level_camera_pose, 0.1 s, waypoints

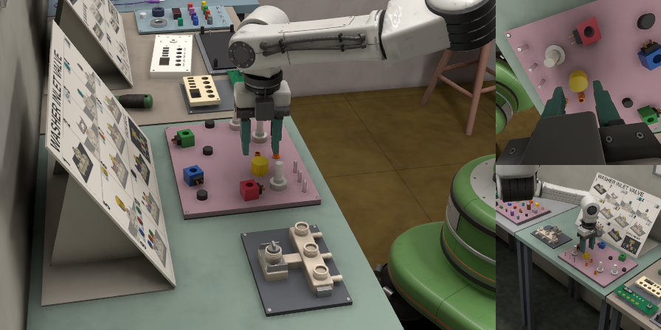R 36 685 1109, 0 100 0, -99 0 -12, 44. Base. Camera 744, 1 55 84, 100 -2 0
R509671527500600500401500488044 B500500500

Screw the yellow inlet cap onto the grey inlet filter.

R509677527500600500401500488044
